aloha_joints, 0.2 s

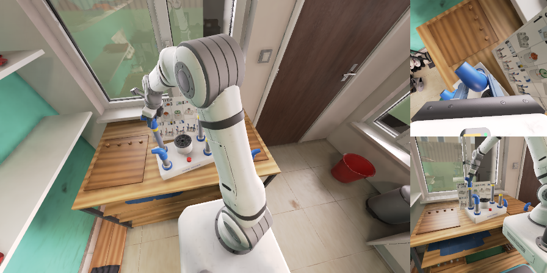R joints -26 22 100 17 44 -50, 560 296 312, 14 30 -94, 91 -42 0, 41. Torso joints 521. Base. Head -12 49. Camera 0 135 790, 65 -13 -75, -20 -98 0
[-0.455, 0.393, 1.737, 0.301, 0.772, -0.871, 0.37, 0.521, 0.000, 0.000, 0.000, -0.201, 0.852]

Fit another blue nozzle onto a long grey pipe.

[-0.454, 0.395, 1.746, 0.305, 0.761, -0.877, 0.26, 0.521, 0.000, 0.000, 0.000, -0.200, 0.851]
